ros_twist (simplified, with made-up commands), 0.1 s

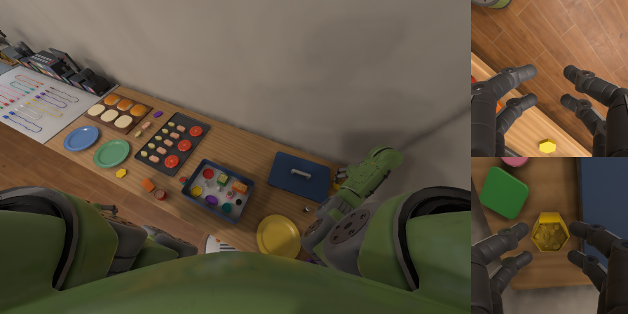R 383 -550 61, 0 0 -100, 49 87 0, 42, tips 19 -29 147, 18 29 146, -18 29 147, -18 -29 146. L 196 530 125, 0 0 -100, -39 92 0, 28, tips 19 22 146, 18 -22 146, -18 -22 146, -18 21 146. Base. Head 0 60. Camera 98 0 818, 50 0 -87, 0 -100 0

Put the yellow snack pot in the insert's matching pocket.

right_twist: {linear: {x: -0.002, y: 0.001, z: -0.046}, angular: {x: 0.00, y: 0.00, z: 0.00}}
right_gripper: {position: 0.042}
right_thumb: {thumb_x: 0.000, thumb_y: 0.000, thumb_z: 0.000}
right_index: {index_x: 0.000, index_y: 0.000, index_z: 0.000}
right_middle: {middle_x: 0.000, middle_y: 0.000, middle_z: 0.000}
right_ring: {ring_x: 0.000, ring_y: 0.000, ring_z: 0.000}
left_twist: {linear: {x: 0.000, y: 0.000, z: 0.000}, angular: {x: 0.00, y: 0.00, z: 0.00}}
left_gripper: {position: 0.028}
left_thumb: {thumb_x: 0.000, thumb_y: 0.000, thumb_z: 0.000}
left_index: {index_x: 0.000, index_y: 0.000, index_z: 0.000}
left_middle: {middle_x: 0.000, middle_y: 0.000, middle_z: 0.000}
left_ring: {ring_x: 0.000, ring_y: 0.000, ring_z: 0.000}
cmd_vel: {linear: {x: 0.000, y: 0.000}, angular: {z: 0.00}}
head: {pan: 0.00, tilt: 0.00}
